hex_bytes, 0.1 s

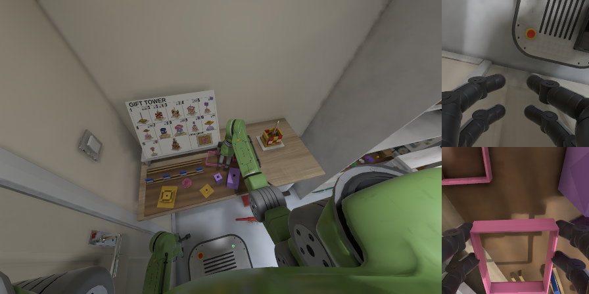R 13 697 438, -20 98 2, -11 0 -99, 79, tips 18 -49 147, 18 47 147, -18 47 147, -18 -48 147. L -225 930 40, 0 100 0, 43 0 -90, 21, tips 18 18 146, 18 -18 147, -18 -18 147, -18 18 147. Base. Head -14 53. Camera 1620, 0 80 60, 100 0 0

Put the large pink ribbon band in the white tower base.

7FA82D7B38097FF82A7D5800800800800800800800800800800800800800800800800800800D5D800800800800800800800800800800800800800800800800800
